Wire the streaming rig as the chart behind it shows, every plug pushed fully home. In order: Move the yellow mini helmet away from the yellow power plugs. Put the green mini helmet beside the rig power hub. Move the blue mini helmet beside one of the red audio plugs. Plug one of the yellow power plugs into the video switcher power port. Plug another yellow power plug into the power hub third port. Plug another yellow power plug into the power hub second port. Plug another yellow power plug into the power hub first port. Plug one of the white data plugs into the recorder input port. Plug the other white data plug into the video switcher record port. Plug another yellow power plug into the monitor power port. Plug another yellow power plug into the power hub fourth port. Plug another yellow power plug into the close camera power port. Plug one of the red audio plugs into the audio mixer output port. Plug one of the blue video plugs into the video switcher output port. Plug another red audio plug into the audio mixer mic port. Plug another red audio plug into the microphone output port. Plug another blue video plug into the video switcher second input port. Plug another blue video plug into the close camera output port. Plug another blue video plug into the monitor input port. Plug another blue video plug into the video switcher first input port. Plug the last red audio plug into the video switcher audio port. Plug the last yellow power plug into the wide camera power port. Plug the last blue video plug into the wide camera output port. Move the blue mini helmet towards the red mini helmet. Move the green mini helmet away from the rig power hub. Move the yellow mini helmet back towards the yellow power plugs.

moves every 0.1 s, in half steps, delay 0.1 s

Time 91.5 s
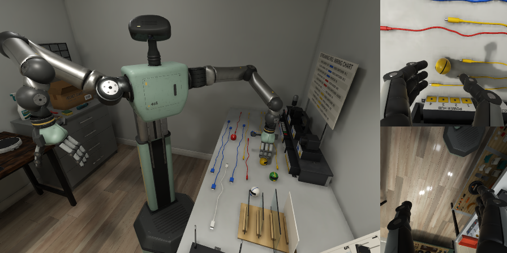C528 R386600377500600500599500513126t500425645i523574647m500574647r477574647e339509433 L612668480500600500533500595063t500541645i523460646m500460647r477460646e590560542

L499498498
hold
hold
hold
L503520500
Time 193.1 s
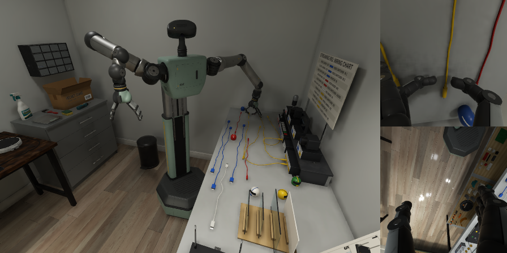C528 R413600470500600500600500510126t500425645i523574647m500574647r477574647e368510527 L646686663487599504406486532024t500522629i523397629m500480631r477397629e605556660

L549474475500492500500
L559486470500490500500
L561496468500490500500
L555512470500492500500
L542524477500494500500
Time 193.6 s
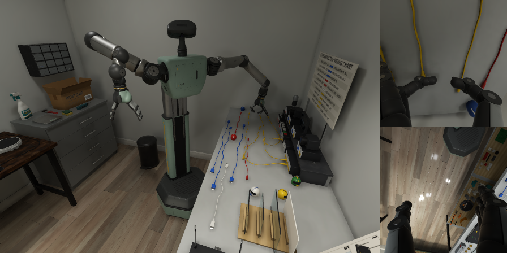C528 R413600470500600500600500510126t500425645i523574647m500574647r477574647e368510527 L659681656486599503404486525024t500522629i523397629m500480631r477397629e610559653

L523528488
L505526496500498497500
L484514504
L467502509
L465498510
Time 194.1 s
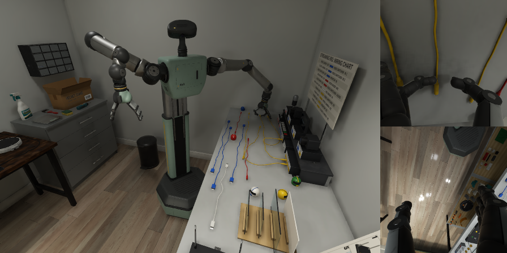C528 R414600470500600500600500510126t500425645i523574647m500574647r477574647e368510527 L664688653486599503403486522024t500522629i523397629m500480631r477397629e615565646

L470496507
L482484503
L493472500
L502462499
L506456498
